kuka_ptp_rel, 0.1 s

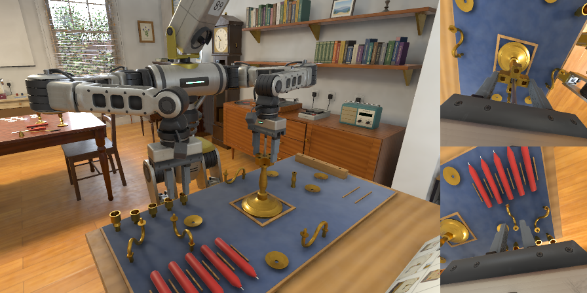R joints 95 52 -96 100 -87 88 52, 455 -244 1013, 0 0 -100, -7 -100 0, 26. L joints 94 26 -93 101 -87 88 -13, 420 65 1019, 0 0 -100, -100 -5 0, 62. Torso joints 464. Base. Camera 941 -453 1316, -78 52 -35, 56 83 -1

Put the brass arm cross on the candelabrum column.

L: PTP_REL {A1 -0.15, A2 0.13, A3 0.05, A4 -0.02, A5 0.04, A6 -0.18, A7 -0.14}
L: GRIP(77.4)
